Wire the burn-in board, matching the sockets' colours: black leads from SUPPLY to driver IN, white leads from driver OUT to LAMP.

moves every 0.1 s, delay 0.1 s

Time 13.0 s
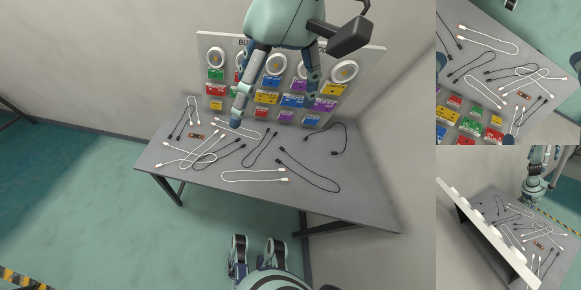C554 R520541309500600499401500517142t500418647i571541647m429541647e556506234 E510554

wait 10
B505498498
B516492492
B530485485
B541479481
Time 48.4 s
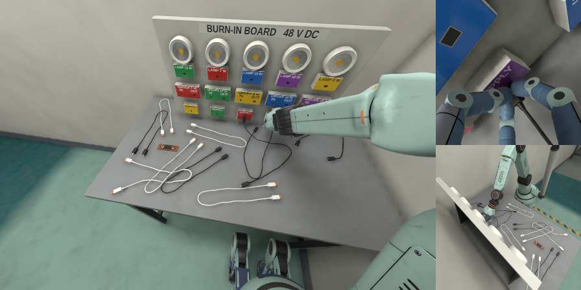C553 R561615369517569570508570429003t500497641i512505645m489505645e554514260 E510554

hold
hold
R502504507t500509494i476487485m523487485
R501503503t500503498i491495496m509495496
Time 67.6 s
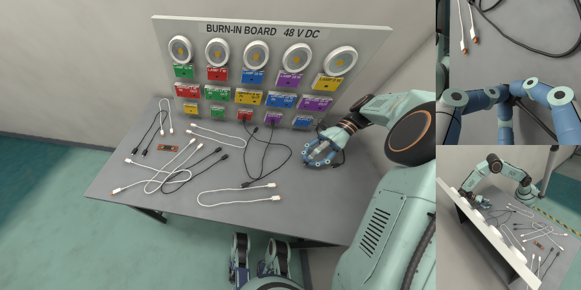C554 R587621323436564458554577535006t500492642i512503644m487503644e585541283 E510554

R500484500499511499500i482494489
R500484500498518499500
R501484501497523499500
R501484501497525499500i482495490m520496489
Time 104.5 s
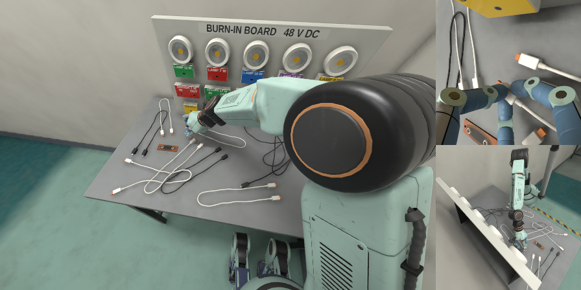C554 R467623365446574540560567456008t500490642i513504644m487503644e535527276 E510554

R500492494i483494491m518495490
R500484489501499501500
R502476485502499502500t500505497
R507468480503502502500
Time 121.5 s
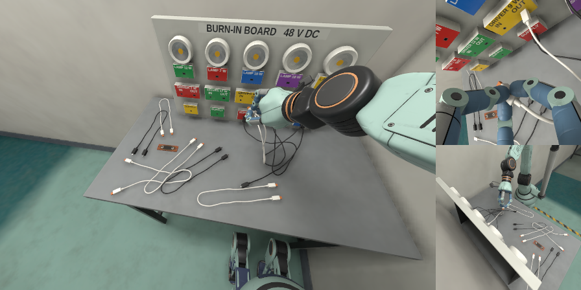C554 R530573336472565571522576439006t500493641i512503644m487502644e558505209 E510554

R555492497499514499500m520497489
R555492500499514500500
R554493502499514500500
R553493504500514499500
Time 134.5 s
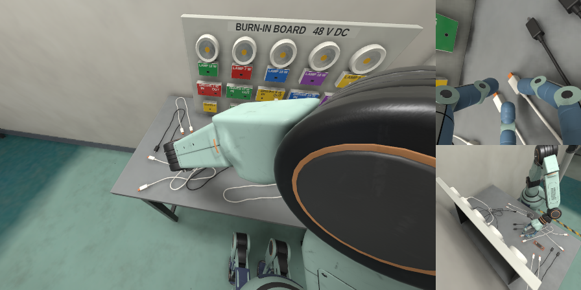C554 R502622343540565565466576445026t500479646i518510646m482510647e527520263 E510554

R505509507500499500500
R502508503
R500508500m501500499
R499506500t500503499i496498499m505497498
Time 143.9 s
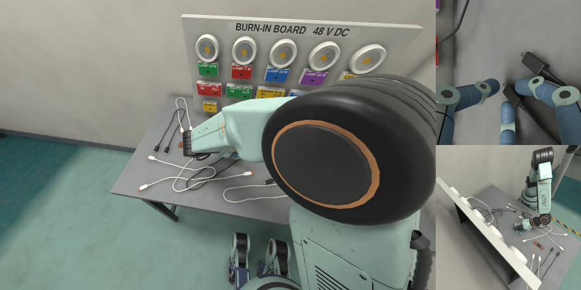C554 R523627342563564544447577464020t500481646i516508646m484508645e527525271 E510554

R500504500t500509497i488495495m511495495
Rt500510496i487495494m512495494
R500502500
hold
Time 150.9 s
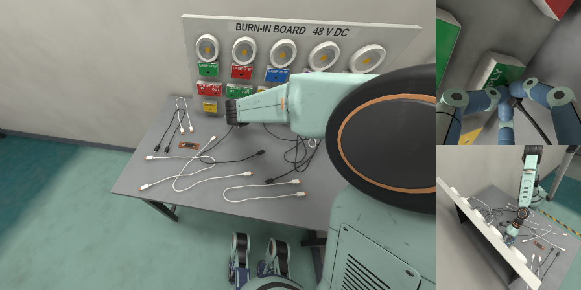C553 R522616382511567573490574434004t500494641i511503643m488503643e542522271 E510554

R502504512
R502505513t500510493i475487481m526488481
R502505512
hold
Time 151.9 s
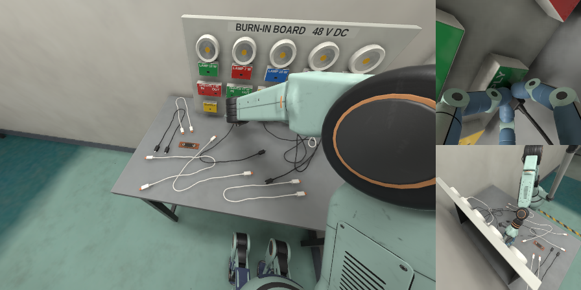C553 R522615383511567573490574433005t500496639i512506643m487506643e542522271 E510554

R499500495
R499498490
R498493484
R496485478
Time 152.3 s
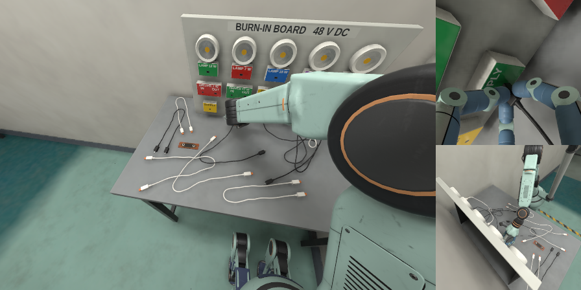C554 R521615380511567573490574433009t500494640i513506643m484506644e542521269 E510554

R497483480t500497501i501501501
R499491489t500492504i503502502m499502502
Rt500489505i504503502m497503502
Rt500490505i504503502m497503502
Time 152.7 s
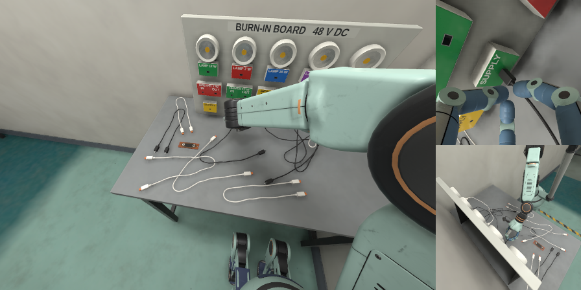C554 R520610373511567573490574434010t500492640i513507644m485507643e544516262 E510554

R500500500t500493503
R500499498i502501501
R499497497t500498501m499501501
R499493493
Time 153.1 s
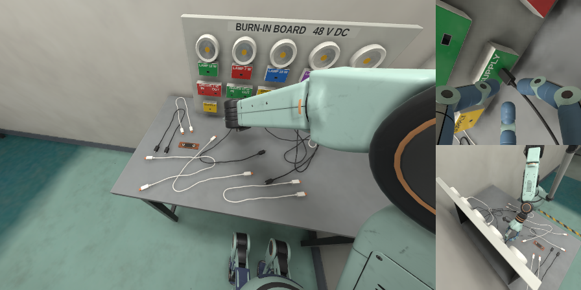C554 R520610372511567573490574433024t500480646i517510646m482510646e544516262 E510554

R498489488
R498485482500502500500
R499482475500505500500
R500481471500509500500
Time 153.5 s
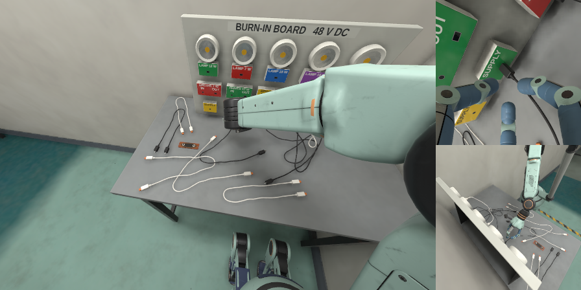C554 R520605367512567573489574434026t500479647i518510646m482511647e546514257 E510554

R503485468500515500500
R507493467500519500500
R512502469500521500500
R517508470500523500500
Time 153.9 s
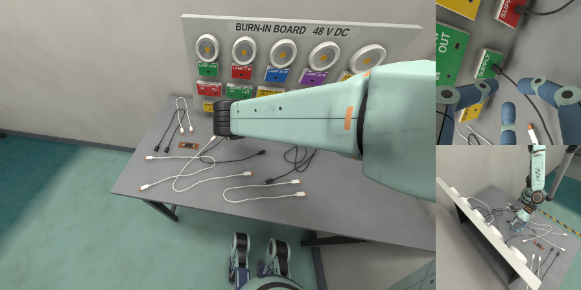C554 R522599353526567570476575438026t500479647i518510646m482511647e548510249 E510554

R519510470500523499500
R519513471500523499500
R518515473500523499500
R517520477500523499500
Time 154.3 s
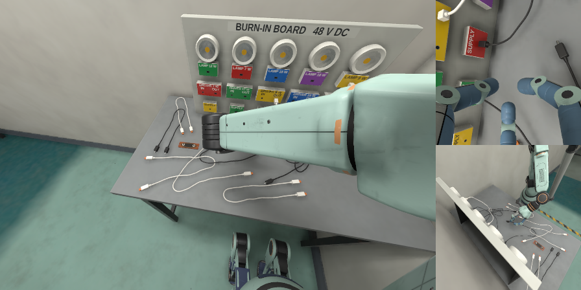C554 R530602340548566558458575450026t500479647i518510646m482511647e546510249 E510554

R514527484500522499500
R511529492500519499500
R508527497500514499500
R505521500500508500500
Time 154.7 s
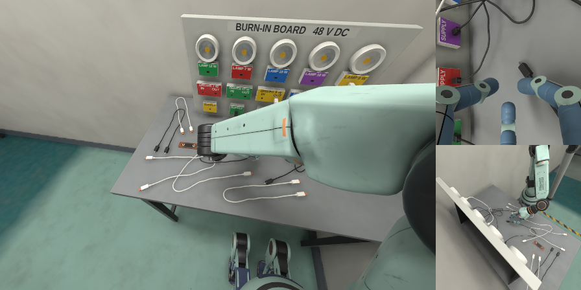C554 R537612332565564541445576466026t500479647i518510646m482511647e540514257 E510554

R502514500
R501507500
R500503500
hold
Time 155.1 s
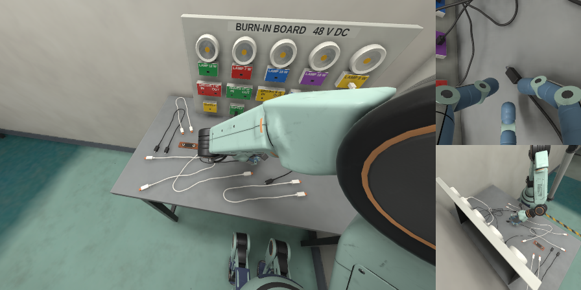C554 R538619332568564536443577470026t500479647i518510646m482511647e537517262 E510554

R500500500
hold
R501500501
R503501502500501500500
R507503503500502500500
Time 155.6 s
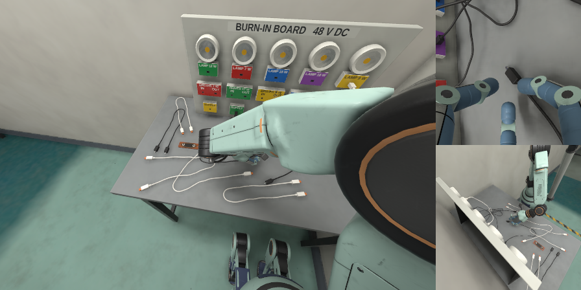C554 R539619332567564536443577470026t500479647i518510646m482511647e537517262 E510554

R512505506500504500500
R515507507500505500500
R515509507500505500500
R512509506500504500500
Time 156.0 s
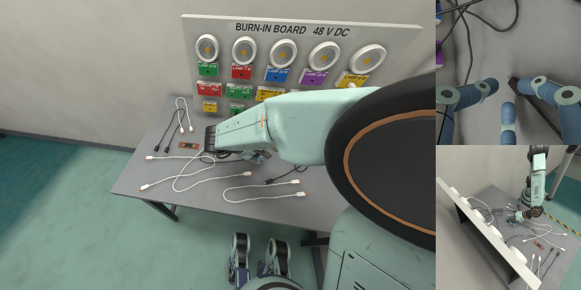C554 R544622334570564532441576473026t500479647i518510646m482511647e537519265 E510554

R507508504500503500500
R502507501
R500507500
R500506500t500502499i498499499m503499499
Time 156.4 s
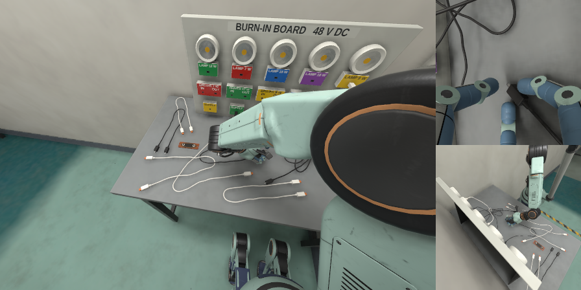C554 R547625335571564529440576475026t500479647i518510646m482511647e537521268 E510554

R500505500t500506498i494497498m507496497
R500504500t500501500i499500500m501499500
R500504500t500503499i496498499m504498499
Rt500506498i492497497m508496497
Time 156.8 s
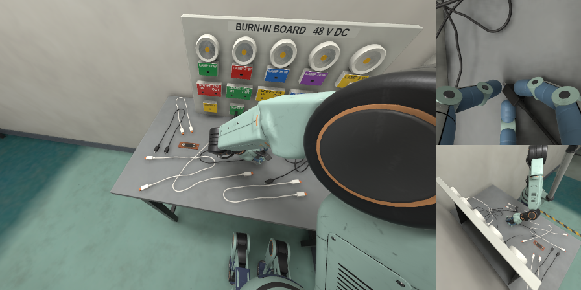C554 R547627335571564529441577475018t500482646i515507645m485508645e536522269 E510554

R501504500t500509496i489495495m511495495
Rt500507497i489496495m511496495
Rt500505498i489497495m511497495
R500501501
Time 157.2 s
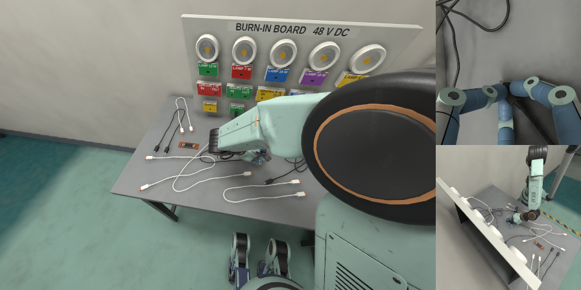C554 R547628335571564529440576475008t500490642i513503644m487503644e536522270 E510554

hold
Rm511498495
R501497500
R501493500
R500489500
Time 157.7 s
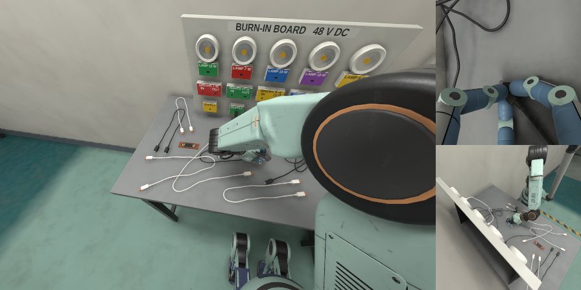C554 R547628335571564529441576475007t500491642i513503644m488503644e536522270 E510554

R499487500
R500491500i488498495
R500496500
hold
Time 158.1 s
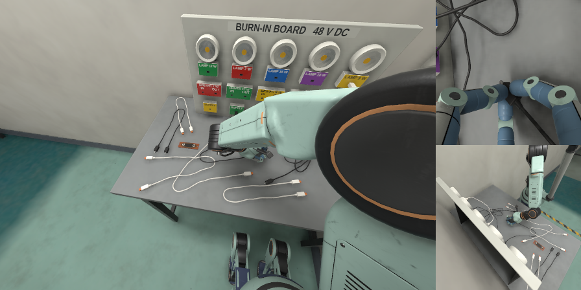C554 R547623335571564529440576475007t500491642i513503644m488503644e538520267 E510554

hold
R500497500
R500492500t500506497i484496491m516495491
R499483501t500507496i483495490m517495490
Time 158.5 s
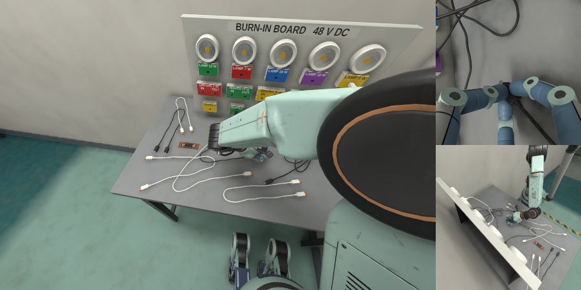C554 R547623335571564529441576475007t500491642i513503644m487503644e538520267 E510554

R497476503i482495490m518495490
R492470506500497500500t500505497
R487465510500493500500
R481467514500486500500
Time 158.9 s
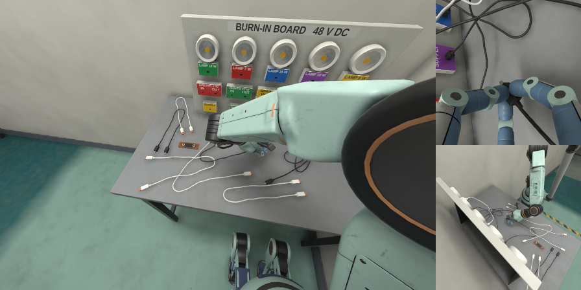C554 R545613337570565531441576474006t500492642i512503643m488503644e540517262 E510554

R476472519500480500500
R473476522500477500500
R471478523500475500500
R471479523500475500500i482496490
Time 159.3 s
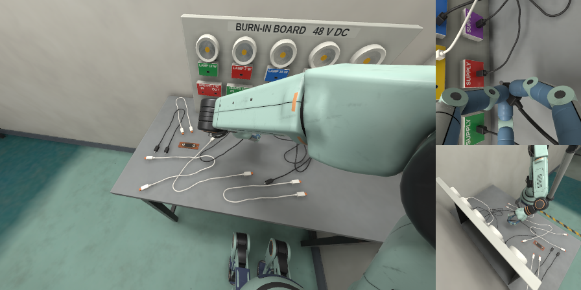C554 R535600345559565547449576459006t500492642i512503643m488503644e542513256 E510554

R472480524500475500500
R472481525500475500500
R473483527500475501500
R479490532500476501500
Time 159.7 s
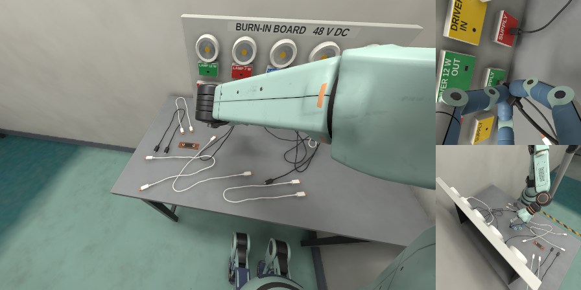C554 R521592356538566565468575443006t500492642i512503643m488503644e544512252 E510554

R486498535500477500500m518496490
R494506532500483500500
R499509526500489501500
R501508518
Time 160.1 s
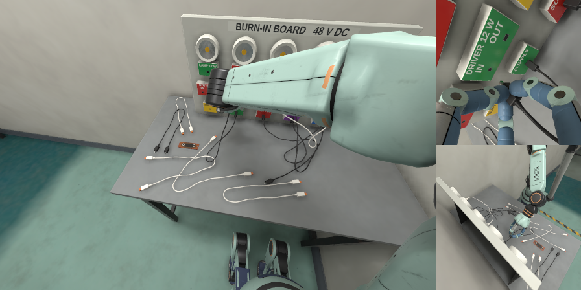C554 R514590370515567573488575435006t500492642i512503643m488503644e545513256 E510554

R502506510
R501503504
Rm519496490
Ri481496490
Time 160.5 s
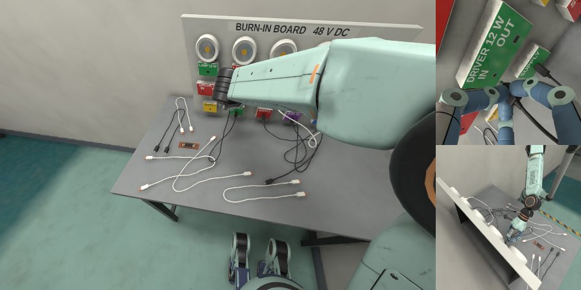C554 R514593376511567574490574434006t500492642i512503643m488503644e544515259 E510554

hold
R500500501500499500500t500507496i478494487m522494487
R500500503t500512493i473491481m527491481
R500501505500499500500i472491480m528490480
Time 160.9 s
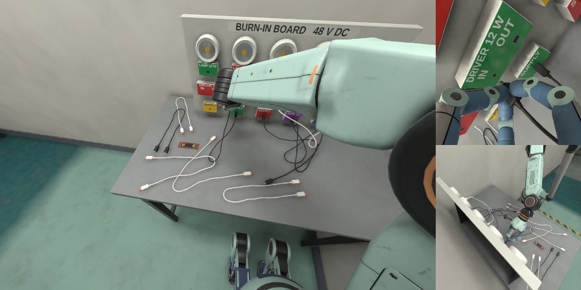C554 R514593376511567574490575434006t500492642i512503644m488503644e544515259 E510554

R500501506500498500500
R500501506
R501500505
R501500505m528491480
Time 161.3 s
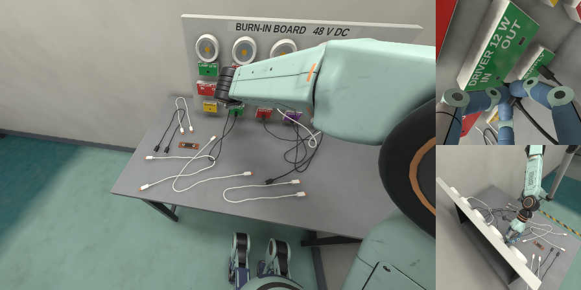C554 R514593378510567574491574434004t500494641i512503643m488503644e544515260 E510554

R501500505i472491480
R501500504
R501500504i471491479
R500501504m529491479
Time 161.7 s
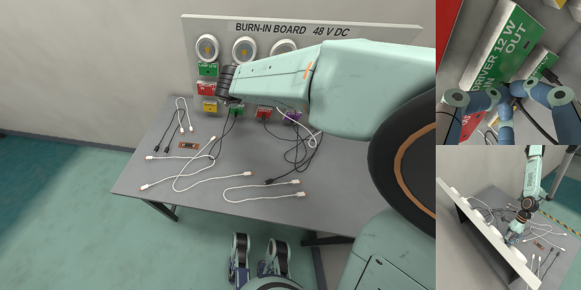C554 R514593380510567574491574434004t500494641i512503643m488503644e543516262 E510554

R501502506
R501503508t500509494
R502504510
R502504511
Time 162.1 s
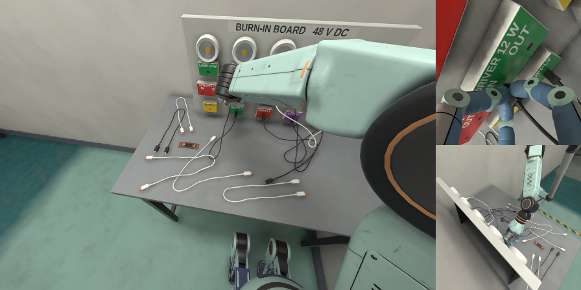C553 R514593382510567574491575434004t500495641i512504643m488504644e543517263 E510554

R502505512500500499500
R502505512t500510493i474488481m526487480
R502505512
Rm527487481
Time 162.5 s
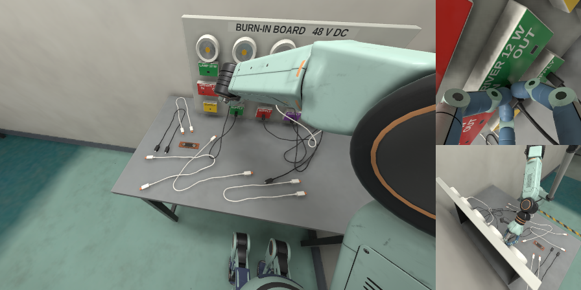C553 R515593384510566574492575434004t500496639i511505643m488505643e542518265 E510554

hold
Ri475486482
R502505510t500507496i480489487m521490487
R502504506t500502499i493496497m508496497
R501503502t500499500i501500500m499500500
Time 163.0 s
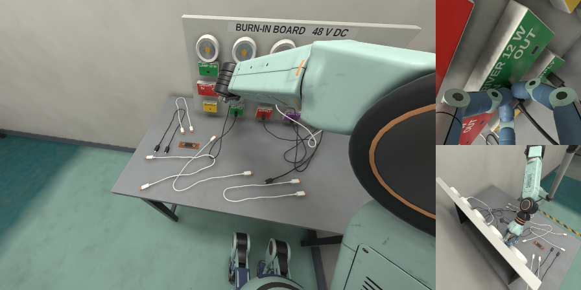C553 R515593384510567574492575434004t500496639i512506643m488505643e542518265 E510554

R501502499t500497500i502501500m498501500
R500501496
R499499492
R498496487
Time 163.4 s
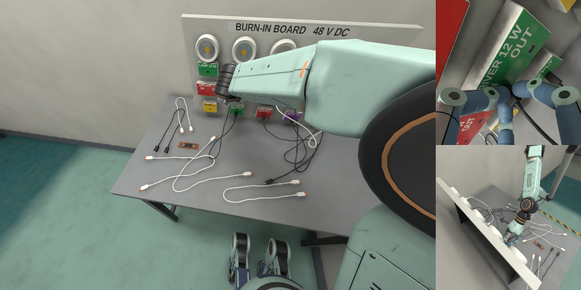C554 R514593382510566574492575434009t500493640i514506643m484505644e543517263 E510554

R498488481i499500500
R497482477
R497487484t500493504i502502502m499502502
Rt500490505i504503502m498503502
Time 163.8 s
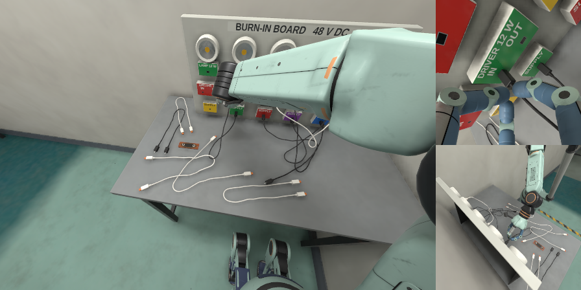C554 R513588374510566574492575434009t500493640i513507643m485506644e545513257 E510554

R500500501t500489505i504503502m497503502
Rt500493503i503502502m498502501
Rt500495502m498502501
R500499499
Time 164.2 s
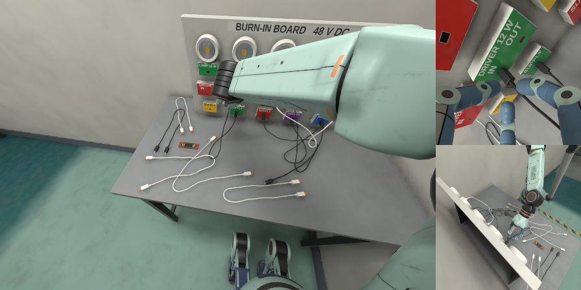C554 R513587373510566574492575434023t500481645i517510646m482509646e545513255 E510554

R499498498500499501500
R499496495i501501500
R500495493501499500500
R499494491502495499500
